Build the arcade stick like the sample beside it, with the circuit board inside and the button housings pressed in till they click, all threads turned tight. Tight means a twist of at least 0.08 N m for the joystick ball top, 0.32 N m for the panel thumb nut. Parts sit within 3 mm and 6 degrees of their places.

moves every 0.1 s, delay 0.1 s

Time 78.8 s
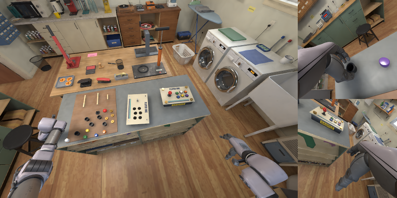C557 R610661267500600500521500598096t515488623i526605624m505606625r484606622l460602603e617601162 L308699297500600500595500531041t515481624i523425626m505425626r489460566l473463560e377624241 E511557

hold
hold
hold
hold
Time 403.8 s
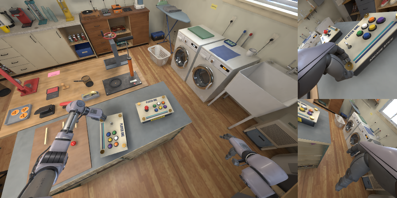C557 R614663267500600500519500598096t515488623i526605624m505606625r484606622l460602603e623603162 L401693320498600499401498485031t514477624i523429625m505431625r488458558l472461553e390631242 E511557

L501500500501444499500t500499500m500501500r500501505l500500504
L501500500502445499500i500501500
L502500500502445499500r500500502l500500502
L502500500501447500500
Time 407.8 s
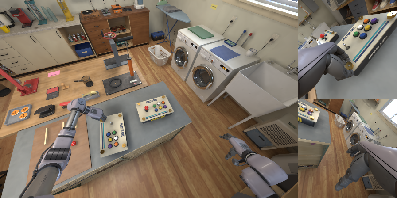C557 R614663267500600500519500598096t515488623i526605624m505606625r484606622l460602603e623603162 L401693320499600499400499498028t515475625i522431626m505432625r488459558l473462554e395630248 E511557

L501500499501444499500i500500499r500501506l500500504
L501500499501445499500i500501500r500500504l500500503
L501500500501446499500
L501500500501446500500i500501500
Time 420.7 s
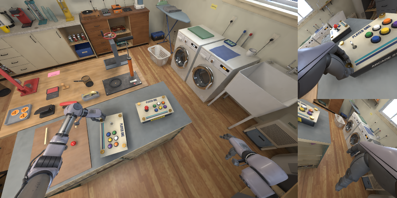C557 R614663266500600500519500598096t515488623i526605624m505606625r484606622l460602603e623603162 L401693319505600495404504473015t519469624i522438625m505439625r489460559l473462554e388630240 E511557

L500499500500506500500
L500499500500505500500t501454473i498526488r500499499l500499498
L500500500500505500500
L500500500500505500500
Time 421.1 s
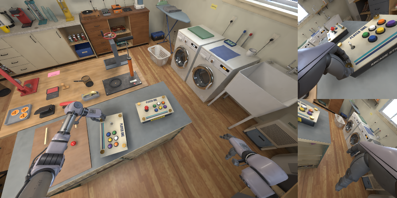C557 R614663266500600500519500598096t515488623i526605624m505606625r484606622l460602603e623603162 L401693319505600495402504481015t520468624i522438625m505439625r488458556l472461552e390630243 E511557

L500499500500505500500
L500499500500505500500t499454473r500499499l500499499
L500500500500505500500
L500500500500505500500
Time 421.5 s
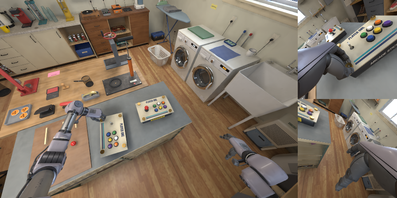C557 R614663266500600500519500598096t515488623i526605624m505606625r484606622l460602603e623603162 L401693319505600495401504486015t520468624i522438625m505439625r488457556l472460550e391630245 E511557

L500499500500506500500
L500499500500506500500t498455473
L500500500500505500500
L500500500500505500500
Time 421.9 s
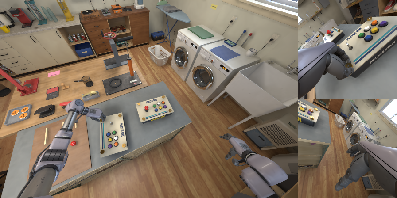C557 R614663266500600500519500598096t515488623i526605624m505606625r484606622l460602603e623603162 L401693319505600495400504492015t520468624i522438625m505439625r488457555l472460550e392629247 E511557

L500499501500506500500
L500500500500500500500t497455473
hold
hold
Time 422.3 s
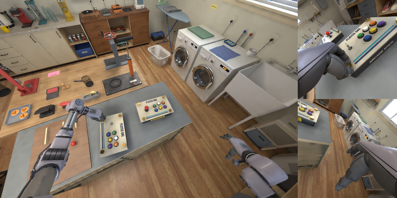C557 R614663266500600500519500598096t515488623i526605624m505606625r484606622l460602603e623603162 L401693319505600495400504492015t519468623i522438625m505439625r488457555l472460550e393629247 E511557

Lt497455473
hold
Lt497460480i498522491m500521490
L500500501500501500500t497482494i499510497m500509496
L500500501500500500500t500501500i500499500m500501500
Lm500499500
L500500500500501500500
Lt498500500i500500499m500499500
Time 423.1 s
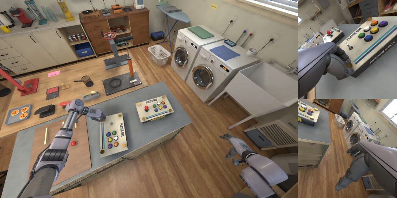C557 R614663266500600500519500598096t515488623i526605624m505606625r484606622l460602603e623603162 L401693319505600495400504492019t521471624i522436625m505438625r488457555l472460550e392629247 E511557

Lt498501500i500498500m500498500
Lt497506500i501494500m500494500r500501502l500501502
L500500500t496508499i501492500m500491499r500501505l501502505
L500500500500501500500t496507500i500495500m500494500r500501505l501502507
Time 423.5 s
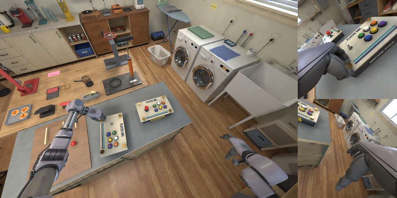C557 R614663266500600500519500598096t515488623i526605624m505606625r484606622l460602603e623603162 L401693319505600495400504493024t519473624i522433625m505434625r488457556l472460551e393629247 E511557

Lt498502500i500499500m500498500r500501505
Lr500501505l500500504
Lt500498500r500501505l500500502
Lt499499500r500501504l500500502
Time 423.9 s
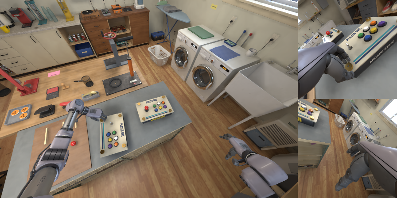C557 R614663266500600500519500598096t515488623i526605624m505606625r484606622l460602603e623603162 L401693319505600495400504493034t516478624i523429625m505429625r489459562l473462558e393629248 E511557

L499491499500497500500t499496500i500504500m500504500
L496479497500494500500
L489478492500484501500i500504500m500504500
L483486488499472502500t501500500i500501500m500501500
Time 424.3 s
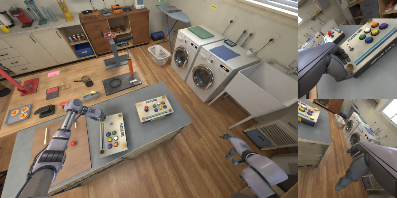C557 R614663266500600500519500598096t515488623i526605624m505606625r484606622l460602603e623603162 L401689319505600495401504489028t515475624i522432625m505432625r489460566l473462560e389628245 E511557

L480495483498465502500t501489498i500506499m500505498r500500498l500500499
L480499483499463501500t500500501i500501500m500501500r500500499l500501500
L480501483500463501500t500498500i500501500m500502500
L480502484500464502500t500504501i500498500m500498501r500500501
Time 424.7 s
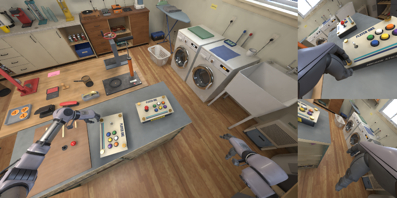C557 R614663267500600500519500598096t515488623i526605624m505606625r484606622l460602603e623603162 L393685313503600495416500446018t515469623i522436625m505436624r489460565l473462559e372618226 E511557

L480503485500465502500i500499500
L482503485500466501500l500499500
L483502486500468501500
L484502486500469501500
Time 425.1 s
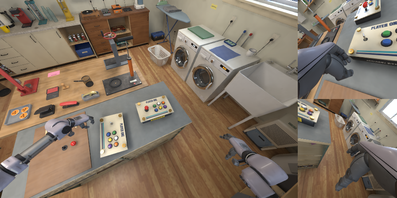C557 R614663267500600500519500598096t515488623i526605624m505606625r484606622l460602603e623603162 L385686306503600496453497412023t515472624i522434625m505434625r489460566l473463560e361602215 E511557

L484503487500470501500
L483503486500468501500
L482503485500465501500
L480503484500464501500
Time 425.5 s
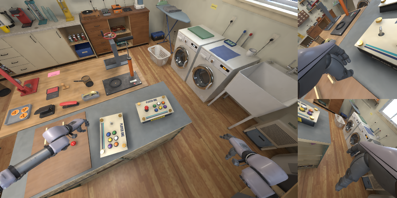C557 R614663267500600500519500598096t515488623i526605624m505606625r484606622l460602603e623603162 L378687300503600496495496400023t515472624i522434625m505434625r489460566l473462560e358597209 E511557

L480503485500464501500
L480502485500464502500
L480502485500464502500
L479503485499463501500
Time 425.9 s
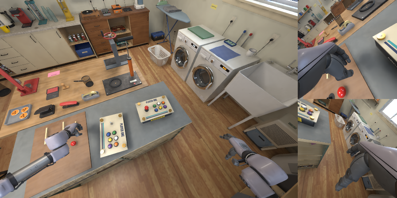C557 R614663266500600500519500598096t515488623i526605624m505606625r484606622l460602603e623603162 L368689293502600498552497415023t515472624i522434625m505434625r489460566l473462560e360600203 E511557

L479503484499463501500
L480503484499463501500
L480503484500464501500
L480503484500464501500
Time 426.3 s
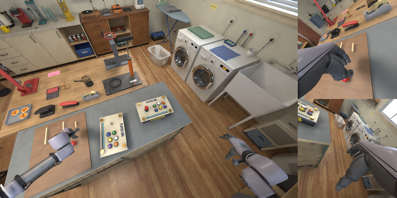C557 R614663266500600500519500598096t515488623i526605624m505606625r484606622l460602603e623603162 L361690287502600498585497447023t515472624i522434625m505434625r489460566l473462560e363606201 E511557

L480503484499464501500
L480503484499463501500
L480503484499464501500
L479503484499463501500
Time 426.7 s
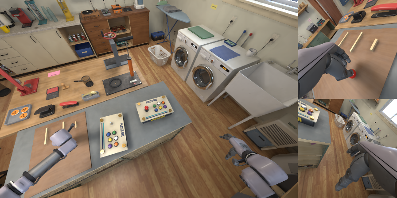C557 R614663266500600500519500598096t515488623i526605624m505606625r484606622l460602603e623603162 L351691279501600500600499503023t515472624i522434625m505434625r489460566l473462560e367614204 E511557

L479503484499463501500
L480503484500463500500
L481504485500465500500
L482507487500469501500
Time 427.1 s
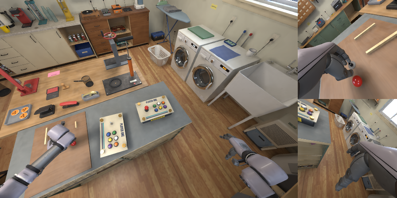C557 R614663266500600500519500598096t515488623i526605624m505606625r484606622l460602603e623603162 L344692274501600500588499547023t515472624i522434625m505434625r489460566l473462560e367615208 E511557

L487509490500477500500
L493507494500487500500
hold
hold
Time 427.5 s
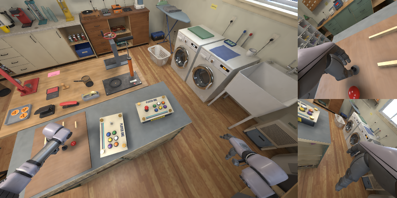C557 R614663266500600500519500598096t515488623i526605624m505606625r484606622l460602603e623603162 L338695269500600501566499575023t515472624i522434625m505434625r489460566l473462560e369617212 E511557

hold
L500508499500500500500
L500517498
L501519498
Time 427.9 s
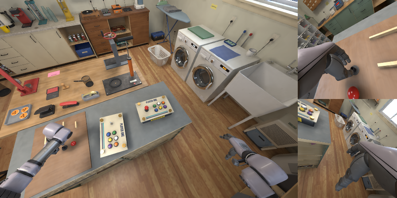C557 R614663267500600500519500598096t515488623i526605624m505606625r484606622l460602603e623603162 L338696269500600500566500575023t515472624i522434625m505434625r489460566l473462560e370619212 E511557

L500516500
L500511500
L500507500
L500503500
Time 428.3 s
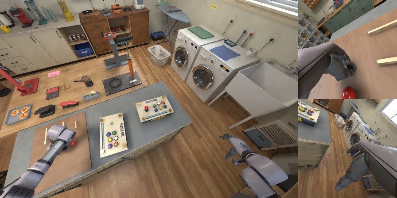C557 R614663267500600500519500598096t515488623i526605624m505606625r484606622l460602603e623603162 L338703269500600500566500575023t515472624i522434625m505434625r489460566l473462560e375625213 E511557

hold
hold
hold
Lt500497500i500502500m500503500
L500500500500501500500t500495500i500503500m500504500
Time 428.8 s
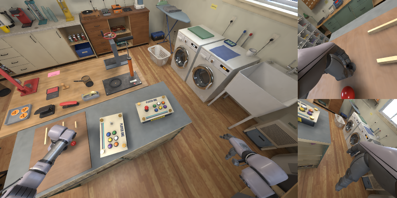C557 R614663266500600500519500598096t515488623i526605624m505606625r484606622l460602603e623603162 L338704269500600500566500575023t515472624i522434625m505434625r489460566l473462560e376626214 E511557

Li500504500m500504500
L499500500500502500500t500496500i500504500m500504500
Lt500496500i500504500m500504500
L500500500500501500500i500504500m500505500
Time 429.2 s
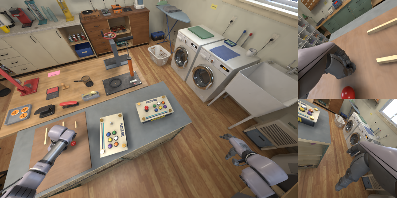C557 R614663266500600500519500598096t515488623i526605624m505606625r484606622l460602603e623603162 L338704269500600500568500573012t515467624i522439625m505440625r489460566l473462560e376626213 E511557

L501500500500501500500t500496500i500504500m500505500
L500500500500502500500t500501500i500499500m500505500
L500500500500502500500t500497499i500501500m500501500
L500500500500502500500t501491497i500503499m500502498r500500498l500500498
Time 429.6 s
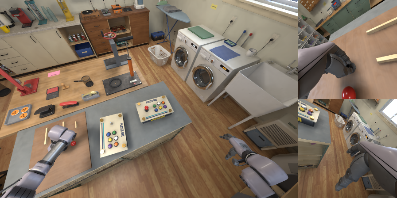C557 R614663266500600500519500598096t515488623i526605624m505606625r484606622l460602603e623603162 L338704269500600500569500572010t515467625i522441625m505444626r489460566l473462560e376626213 E511557

Lt501488497i500505499m500502498r500500497
L500498500500501500500t500491498i500503499l500500497
L501488501500501500500t500492497i500504498m500504498r500500497
L505477503500502500500i500505498r500500497l500500498
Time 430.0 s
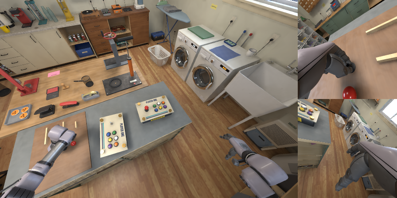C557 R614663266500600500519500598096t515488623i526605624m505606625r484606622l460602603e623603162 L339703269500600500571500571007t515464624i522441625m505442625r489460563l473462557e375625212 E511557

L517471509500506500500t501490497i499507498m500506498l500500498
L533474516499511500500t501488496m500507497r500500497l500500498
L544481522499514500500t501487496i499507498l500500498
L549487525500516500500r500499497l500499498
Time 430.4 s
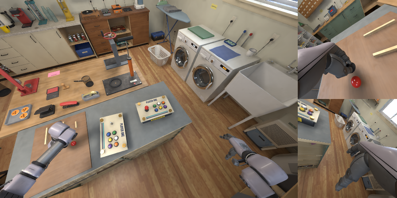C557 R614663266500600500519500598096t515488623i526605624m505606625r484606622l460602603e623603162 L350691275499600500580501560007t515464624i521442625m505443625r489460559l473462554e373622211 E511557

L550490526500516499500l500499498
L551491526500517499500r500499498l500499498
L551491527500517500500
L551492526500516500500
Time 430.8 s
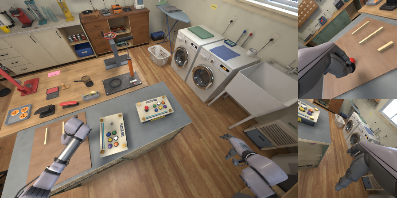C557 R614663266500600500519500598096t515488623i526605624m505606625r484606622l460602603e623603162 L371687285500600500592500539006t515464624i521442625m505443625r488459557l473461552e390638213 E511557

L551491527500516500500i499507498r500499499l500499499
L551491526500517500500
L551491526500517500500
L551492526500517500500
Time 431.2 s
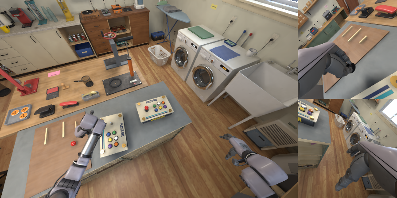C557 R614663266500600500519500598096t515488623i526605624m505606625r484606622l460602603e623603162 L389684295500600500598500519006t515464624i521442625m505443625r488458556l472460551e407647218 E511557

L551491526500517500500
L549491525500516500500
L547492525501515500500
L543494523501514500500
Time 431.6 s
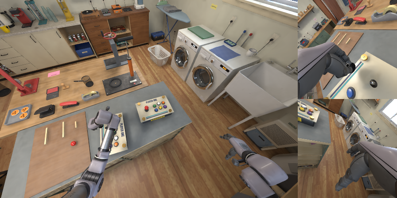C557 R615663266500600500519500598096t515488623i526605624m505606625r484606622l460602603e623603162 L410680306500600499600500496006t515464624i521442625m505443625r488458556l472460551e431652225 E511557

L535500518500512500500
L523505511500508500500
L510506505
hold
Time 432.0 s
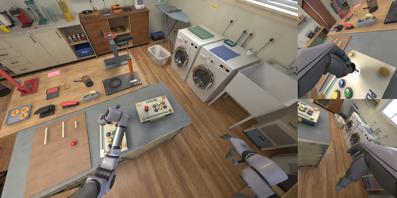C557 R614663266500600500519500598096t515488623i526605624m505606625r484606622l460602603e623603162 L423680313500600499598500481006t515464624i521442625m505443625r488458556l472460551e445651229 E511557

hold
hold
hold
L501502500
L501505500
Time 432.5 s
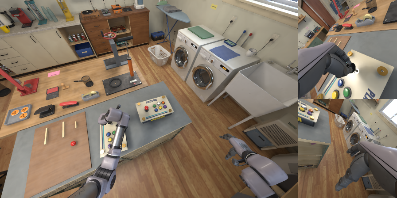C557 R614663266500600500519500598096t515488623i526605624m505606625r484606622l460602603e623603162 L423681313500600500598500481006t515464624i521442625m505443625r488458556l472460551e446651229 E511557

L501506499
L500505499
L500504500
L500503500
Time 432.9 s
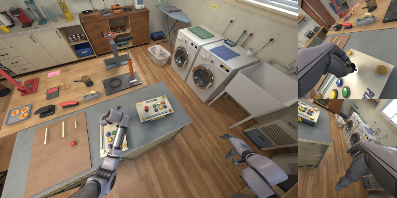C557 R614663266500600500519500598096t515488623i526605624m505606625r484606622l460602603e623603162 L424683313500600500598500481006t515464624i521442625m505443625r488458556l472460551e446651228 E511557

L500503500
L500503500
L500503500
L500504500
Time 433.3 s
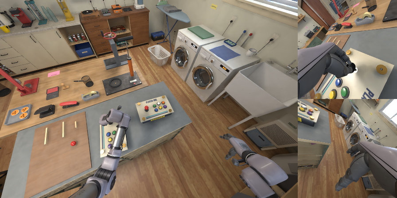C557 R614663266500600500519500598096t515488623i526605624m505606625r484606622l460602603e623603162 L424684313500600500598500481006t515464624i521442625m505443625r488458556l472460551e446651228 E511557

L500505500
L500506500
L500506500i499508497r500499500
L500506500
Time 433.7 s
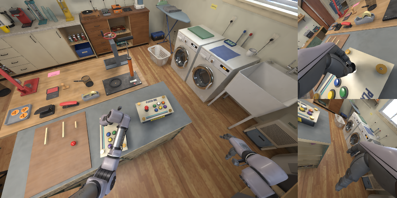C557 R614663267500600500519500598096t515488623i526605624m505606625r484606622l460602603e623603162 L424686313500600500598500481006t515464624i521442625m505443625r488458556l472460551e446652228 E511557

L500506500
L500506500
L500506499
L500505500
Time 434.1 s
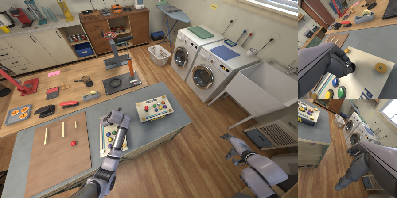C557 R614663266500600500519500598096t515488623i526605624m505606625r484606622l460602603e623603162 L424689313500600500598500481006t515464624i521442625m505443625r488457556l472460551e446652227 E511557

L500506500
L500506500
L500506500
L500504500
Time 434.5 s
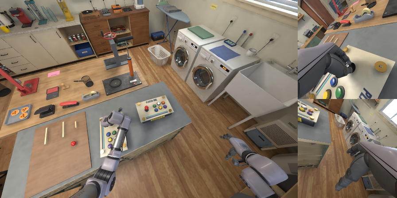C557 R614663266500600500519500598096t515488623i526605624m505606625r484606622l460602603e623603162 L424691313500600500598500481006t515464624i521442625m505443625r488457556l472460551e446652227 E511557

L500502500
L500501500
hold
hold
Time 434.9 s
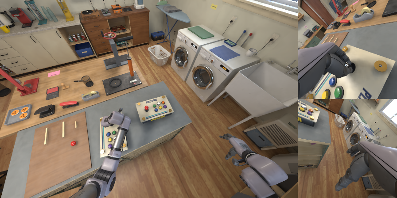C557 R614663266500600500519500598096t515488623i526605624m505606625r484606622l460602603e623603162 L424692313500600500598500481006t515464624i521442625m505443625r488457556l472460551e446652227 E511557

Lt501488497i499507498
L500500500500499500500t501495499i500503499m500503499
Lt500500499i500499500m500499500
L500500500500501500500t500500499
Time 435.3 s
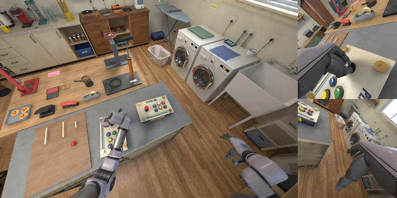C557 R614663266500600500519500598096t515488623i526605624m505606625r484606622l460602603e623603162 L424692313500600500598500482007t515465624i521442625m505443625r488457556l472460551e446652227 E511557

L500500500500501500500t500500499i500499500m500499500
L500500500500499500500t500501500i500499500m500499500
Lt500502500i500498500m500498500
Lt500505501i500495500m500494500r500501502l500501501
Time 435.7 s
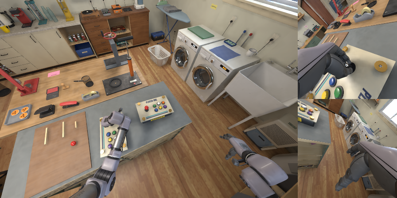C557 R614663266500600500519500598096t515488623i526605624m505606625r484606622l460602603e623603162 L424692313500600500598500482011t515466624i522440625m505441625r488457556l472460551e446652227 E511557

Lm500494500r500501505l500501504
Lt500503500m500496500r500501505
L500498500i500499500m500499500r500501505l500501505
L500488500t500503500i500497500m500497500r500501505l500501504
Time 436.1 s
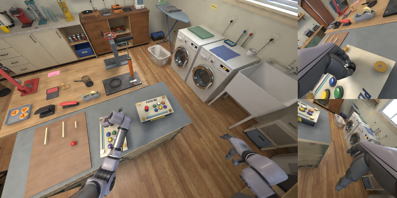C557 R614663266500600500519500598096t515488623i526605624m505606625r484606622l460602603e623603162 L424692313500600500598500482020t515471624i522435626m505436625r488458561l473461555e446652227 E511557

L498477499t500507500i501494500m500493500r500501504l500501504
L487472493500498500500t500510500i501491500m500490500r500501503
L473473486500494500500t500509500i501492500m500492500
L461486480500492500500
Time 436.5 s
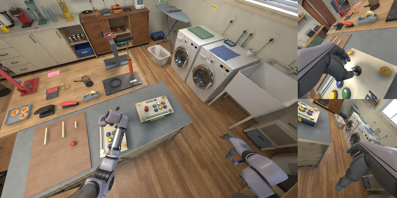C557 R614663266500600500519500598096t515488623i526605624m505606625r484606622l460602603e623603162 L418682310500600500599500486038t515480624i523427626m505426625r489460565l473462559e441652227 E511557

L455498477500490500500
L452507474500490500500
L451509474500490500500
L451510475500490500500
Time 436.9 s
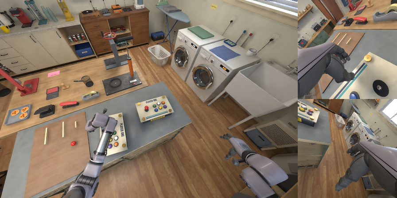C557 R614663267500600500519500598096t515488623i526605624m505606625r484606622l460602603e623603162 L399683299500600501600500500042t515482624i523425626m505425625r489460566l473462559e420651219 E511557

L453510476499490500500
L453510475499490500500
L451510474500489500500
L451509475500490500500
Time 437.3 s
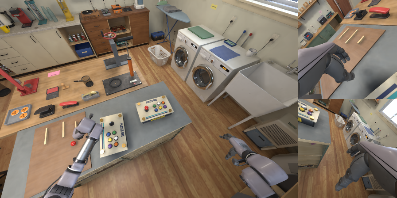C557 R614663267500600500519500598096t515488623i526605624m505606625r484606622l460602603e623603162 L381687290500600500599500513042t515482624i523425626m505425625r489460566l473462559e402645213 E511557

L454509476500490500500
L455510476500490500500
L459510478500491500500
L470511485500494500500
